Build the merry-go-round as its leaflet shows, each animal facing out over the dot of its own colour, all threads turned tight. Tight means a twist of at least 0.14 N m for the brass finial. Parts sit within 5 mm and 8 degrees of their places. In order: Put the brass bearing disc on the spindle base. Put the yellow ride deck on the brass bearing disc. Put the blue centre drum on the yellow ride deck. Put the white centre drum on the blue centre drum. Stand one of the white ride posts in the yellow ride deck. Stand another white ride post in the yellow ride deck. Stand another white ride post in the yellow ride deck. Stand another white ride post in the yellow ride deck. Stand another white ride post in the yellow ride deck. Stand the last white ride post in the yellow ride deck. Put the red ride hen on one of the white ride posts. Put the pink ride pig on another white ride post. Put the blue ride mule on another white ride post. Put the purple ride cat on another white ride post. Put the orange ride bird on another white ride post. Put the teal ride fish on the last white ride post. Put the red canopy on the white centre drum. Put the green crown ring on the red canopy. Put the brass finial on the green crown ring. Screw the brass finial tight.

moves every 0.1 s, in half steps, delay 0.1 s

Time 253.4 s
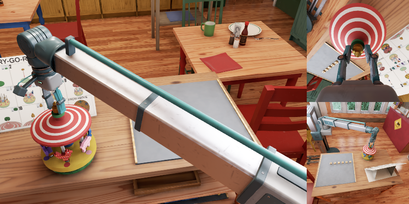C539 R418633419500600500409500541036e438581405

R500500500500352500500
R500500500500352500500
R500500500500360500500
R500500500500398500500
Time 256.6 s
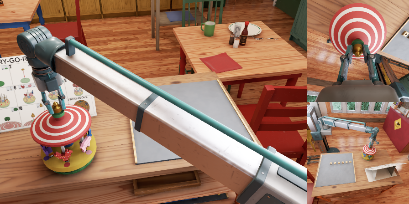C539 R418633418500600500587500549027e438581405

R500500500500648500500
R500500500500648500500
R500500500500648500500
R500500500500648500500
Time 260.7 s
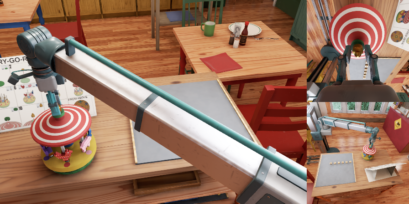C539 R418633419500600500468500595036e438581405

R500500500500352500500
R500500500500352500500
R500500500500352500500
R500500500500352500500
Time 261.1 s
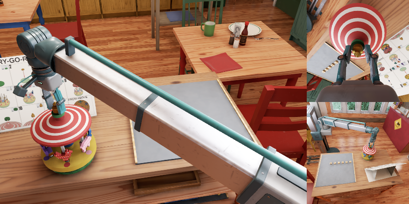C539 R418633419500600500408500540036e438581405

R500500500500352500500
R500500500500352500500
R500500500500378500500
R500500500500422500500
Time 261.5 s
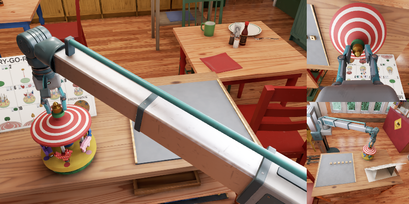C539 R418633418500600500409500459036e438581405

hold
hold
R500500500500498500481
hold
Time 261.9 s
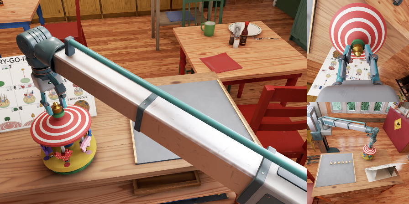C539 R418633418500600500428500431036e438581405

hold
hold
hold
hold
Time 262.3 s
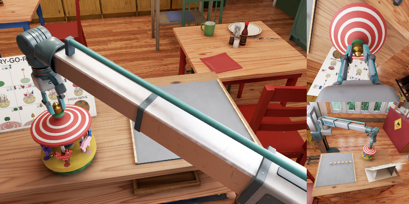C539 R418633419500600500428500431027e438581405

R500500498500524500500
R500500498500570500500
R500500498500612500500
R500500500500636500500
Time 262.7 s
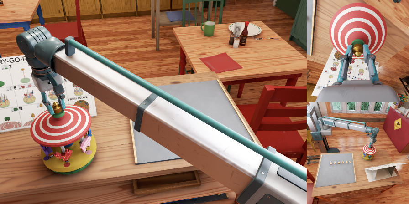C539 R418633419500600500420500440027e438581405

R500500500500644500500
R500500498500648500500
R500500498500648500500
R500500498500648500500
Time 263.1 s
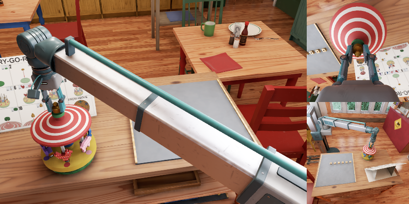C539 R418633419500600500401500514027e438581405

R498500498500648500500
R498500498500648500500
R498500500500648500500
R498500500502648500500
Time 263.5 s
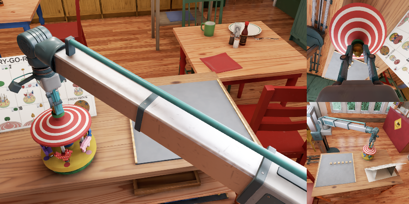C539 R418633419500600500444501583027e438581405

R498500500502648500500
R498500500502648500500
R498500500500648500500
R498500500500648500500
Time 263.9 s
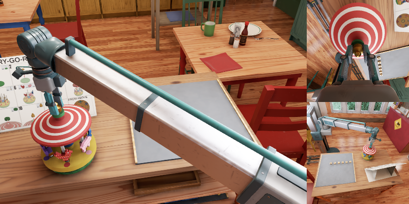C539 R418633418500600500523500597027e438581405

R498500500500648500500
R498500500502648500500
R498500500502648500500
R498500500500648500500
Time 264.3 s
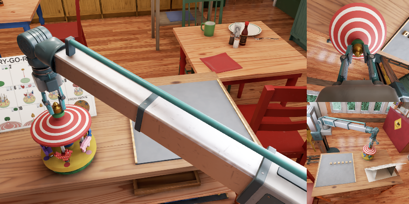C539 R418633418500600500587500549027e438581405

R498500500500648500500
R500500500500648500500
R500500500500648500500
R500500500500648500500
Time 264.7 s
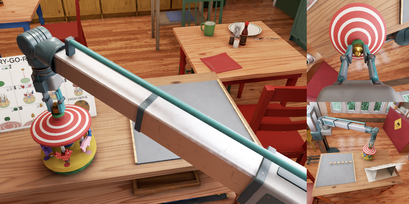C539 R418633418500600500595500468027e438581405

R500500500500648500500
R500500500500648500500
R500500500500648500500
R500500500500648500500
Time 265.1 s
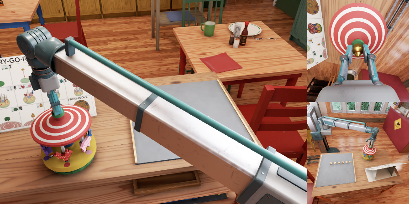C539 R418633418500600500540500408027e438581405

R500500500500624500500
R500500500500580500500
hold
hold
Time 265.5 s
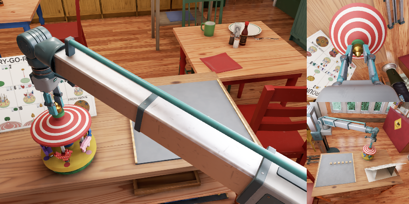C539 R418633418500600500470500405027e438581405

hold
hold
R500500500500500500510
R500500500500500500509
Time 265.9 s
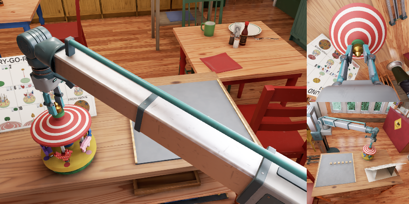C539 R418633418500600500465500406027e438581405

hold
hold
R500500500500492500500
R500500500500456500500
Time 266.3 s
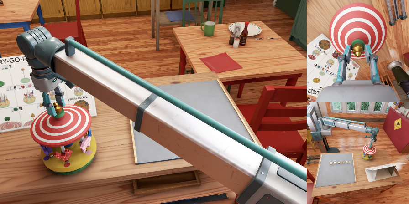C539 R418633418500600500465500406036e438581405

R500500500500414500500
R500500500500380500500
R500500500500366500500
R500500500500362500500
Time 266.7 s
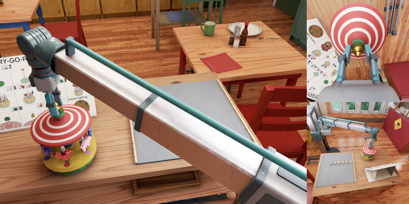C539 R418633418500600500511500401036e438581405

R500500500500360500500
R500500500500360500500
R500500500500360500500
R500500500500360500500
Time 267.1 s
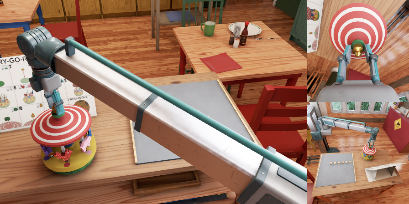C539 R418633418500600500578500438036e438581405

R500500500500360500500
R500500500500360500500
R500498500500368500500
R500498500500404500500
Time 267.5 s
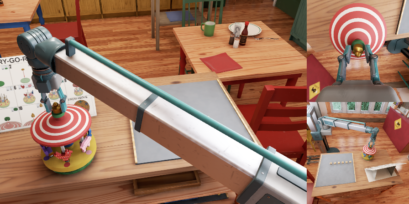C539 R418633418500600500599500511036e438581405

hold
R500500500
R500500500500496500481
hold
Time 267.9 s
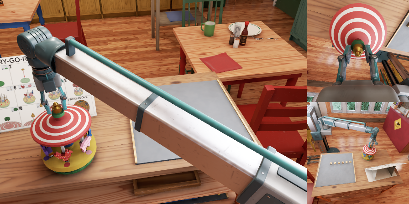C539 R418633418500600500591500542036e438581405

hold
hold
hold
hold
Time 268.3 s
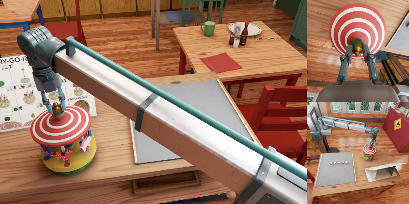C539 R418633419500600500591500542027e438581405

R500500500500506500500
R500502500500536500500
R500502500500572500500
R500502500500600500500
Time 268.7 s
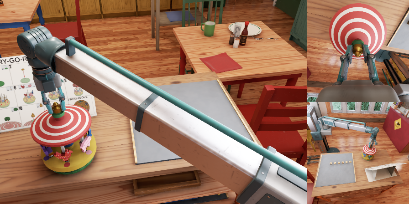C539 R418633419500600500594500534027e438581405

R500502500500612500500
R500502500500614500500
R498502500500616500500
R498502500500616500500
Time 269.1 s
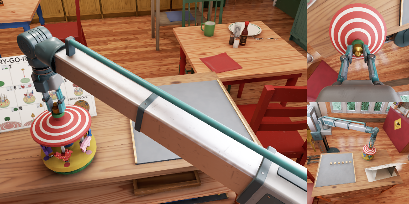C539 R418633419500600500596500473027e438581405

R498502500500614500500
R498502500500600500500
R498500500500584500500
R498502500500570500500
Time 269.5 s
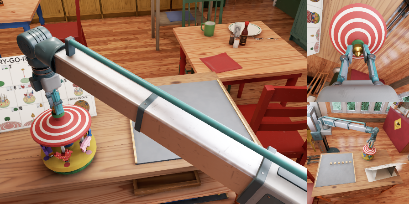C539 R418633418500600500563500422027e438581405

R498502500500564500500
R498502500500562500500
R500502500500558500500
R500500500500542500500
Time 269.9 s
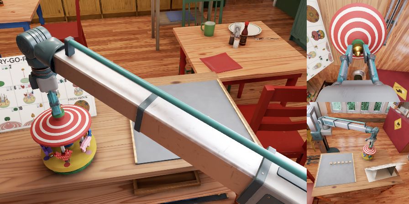C539 R418633418500600500531500405027e438581405

R500500500500524500500
hold
hold
hold
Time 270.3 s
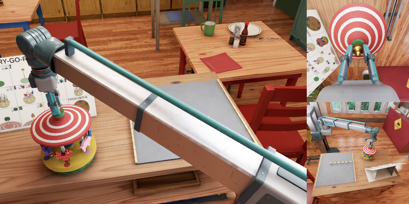C539 R418633418500600500518500402026e438581405

R502500500500502500519
hold
hold
hold
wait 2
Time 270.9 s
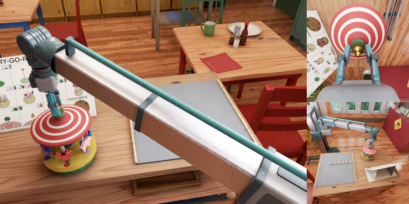C539 R418633418500600500517500401044e438581405

R498498500
R498482500
R500460500
R500432500
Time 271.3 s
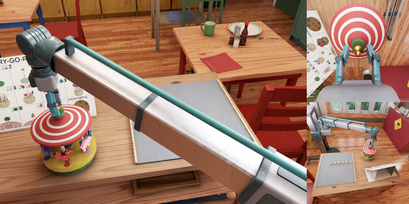C539 R418632418500600500517500401046e438581405

R502412500
R500402500
R500402500
R500420500
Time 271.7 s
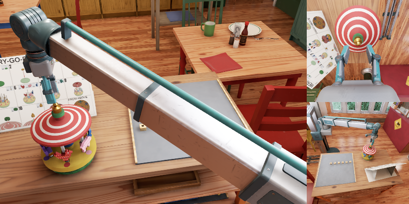C539 R418618418500600500517500401046e438569405

R500440500
R500468500
R500484500
hold
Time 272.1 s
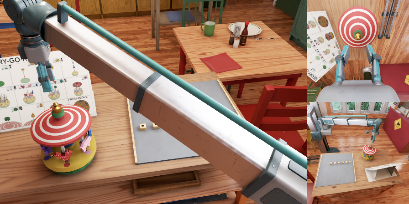C539 R418609418500600500517500401046e438559405

hold
hold
hold
hold
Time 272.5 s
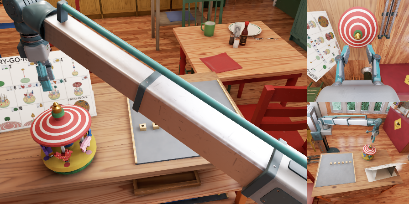C539 R418608418500600500517500401046e438559405

hold
hold
hold
hold
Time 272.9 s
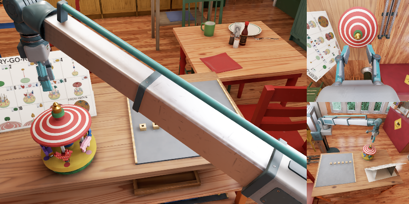C539 R418608418500600500517500401046e438559405

done
